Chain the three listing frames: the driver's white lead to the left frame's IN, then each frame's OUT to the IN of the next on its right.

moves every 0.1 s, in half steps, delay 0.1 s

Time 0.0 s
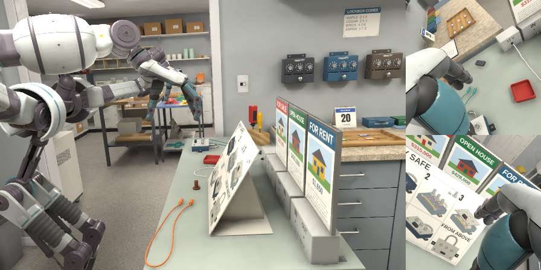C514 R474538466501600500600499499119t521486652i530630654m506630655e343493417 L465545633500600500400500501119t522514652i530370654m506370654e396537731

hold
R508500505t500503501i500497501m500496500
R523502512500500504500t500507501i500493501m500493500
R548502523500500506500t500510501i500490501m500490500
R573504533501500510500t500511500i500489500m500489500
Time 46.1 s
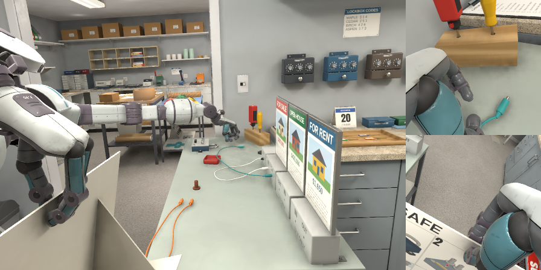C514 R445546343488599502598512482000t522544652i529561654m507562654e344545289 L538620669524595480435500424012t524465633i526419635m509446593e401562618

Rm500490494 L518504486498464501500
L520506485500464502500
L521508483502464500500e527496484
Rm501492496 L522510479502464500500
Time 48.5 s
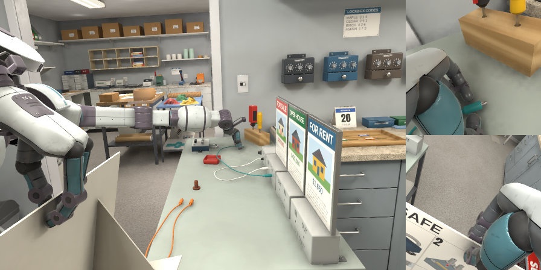C514 R445546343488599502598512482000t522544652i529561654m505562654e344545289 L548629661531595498493500400012t525464633i526419635m509446593e417565606

hold
Li501505500
Li501505500
hold
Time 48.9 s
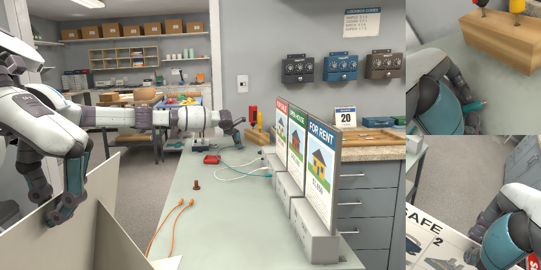C514 R445546343488599502598512482000t522544652i529561654m505562654e344545289 L548629661531595498493500400005t524461633i527425635m509446593e417566606

L500502502t500498500i500505500
Lt500497501i500505501
Lt500497501
Lt500498499i500503498
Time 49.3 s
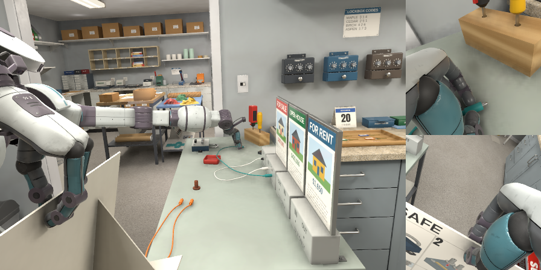C514 R445546343488599502598512482000t522544652i529561654m505562654e344545289 L548628661531595498493500400001t524459633i527430636m509446593e417565607

Lt501490495i502509493m500500497
Lt502483491i504516489m500501496
Rm501491495 Lt503481491i504517489
Li503517491m500500496
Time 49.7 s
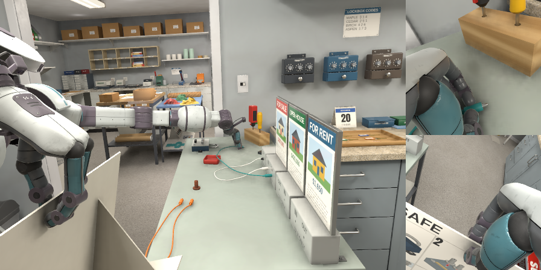C514 R445546343488599502598512482000t521544652i529561654m505562654e344545289 L548629661531595498493500400000t524457632i527432634m509446590e417566607

Lt502484493i503515492m500500496
L500498500t501488495i502511494m500500496
Rt502528489m502493496 L501484496498500500500t501491496i501509495m500500496
L501466490496500501500t501492497i501508496m500500496
